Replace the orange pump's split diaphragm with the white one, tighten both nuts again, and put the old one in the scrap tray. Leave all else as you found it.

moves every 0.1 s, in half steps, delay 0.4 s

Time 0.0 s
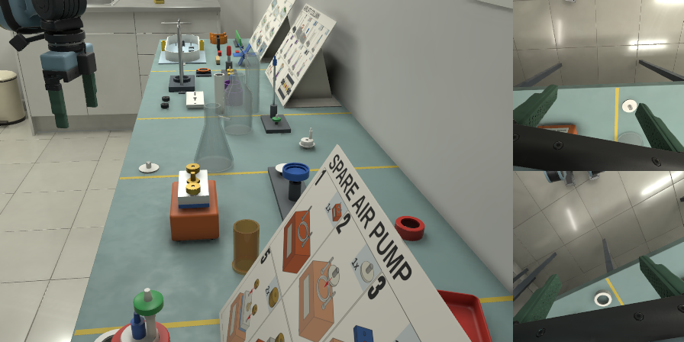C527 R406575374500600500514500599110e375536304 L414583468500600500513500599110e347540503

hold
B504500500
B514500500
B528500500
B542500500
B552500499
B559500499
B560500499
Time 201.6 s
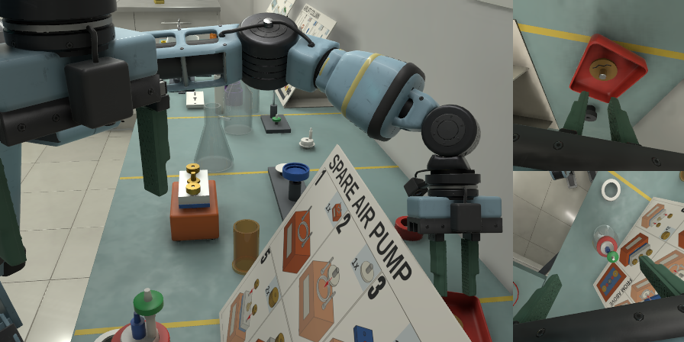C527 R471549324500600500563500577110e412522283 L570609373503588454600500506028e506543440

L495460548506496500540
L489448568508494500540
L485446578508492500540
L481450584508490502540
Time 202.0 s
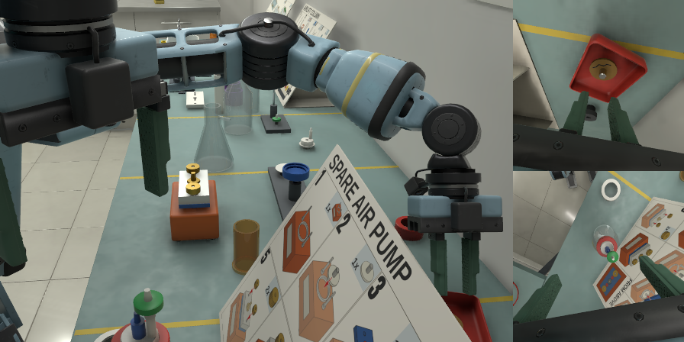C527 R472549324500600500563500577110e412522283 L570609374503589454600500506028e506543440

L477458588508492502533
L473466588508492502500
L471472588510492502500
L473478574508494502500
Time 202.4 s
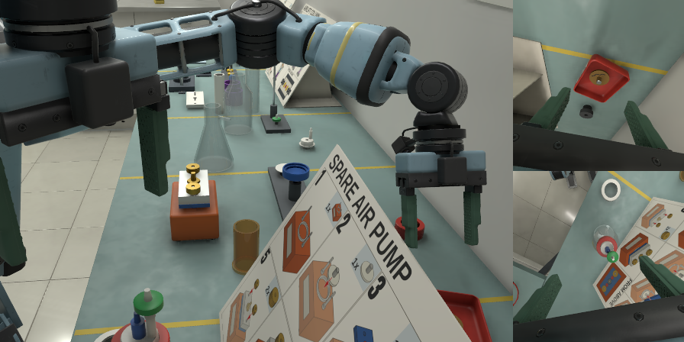C527 R472549324500600500563500577110e412522283 L568597389506591459599499512084e502538451

L479484558506496502500
L488492532
L496496510502498500500
hold
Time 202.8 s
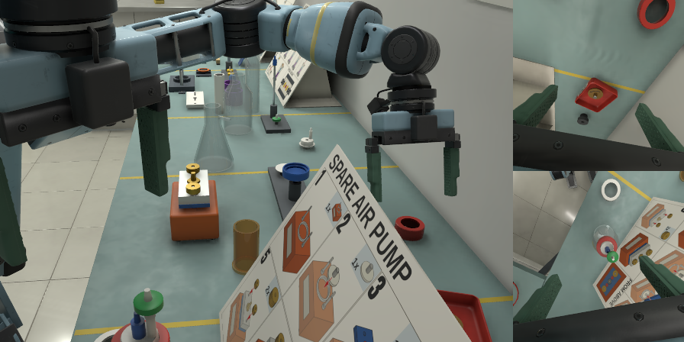C527 R472549324500600500563500577110e412522283 L562590408507593465598499518110e494538467

L500500500
hold
hold
hold
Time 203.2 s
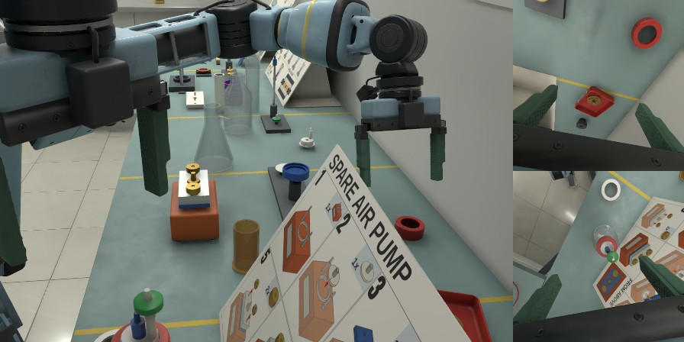C527 R472549324500600500563500577110e412522283 L560589414507594467598499520110e490540472

hold
hold
hold
hold
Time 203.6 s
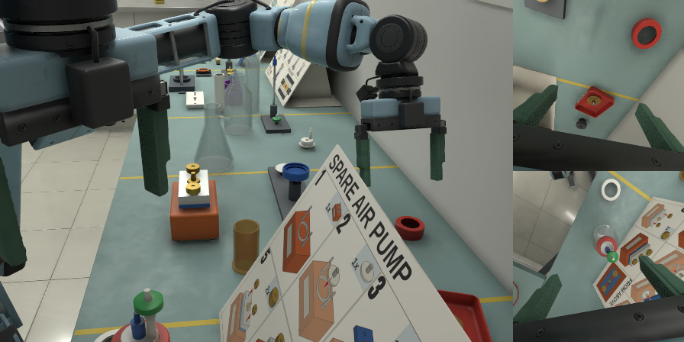C527 R472549324500600500563500577110e412522283 L560589414507594467598499520110e490540472

hold
hold
hold
hold
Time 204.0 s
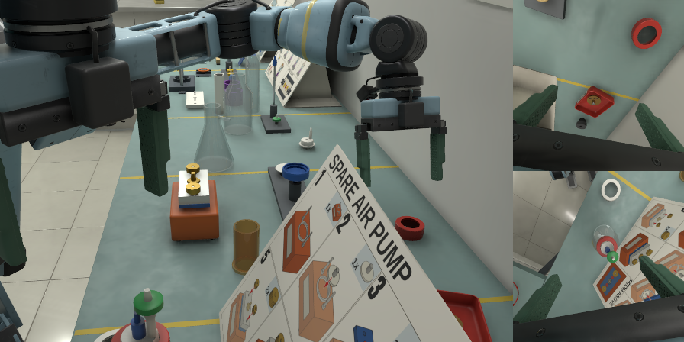C527 R472549324500600500563500577110e412522283 L560589414507594467598499520110e490540472

done
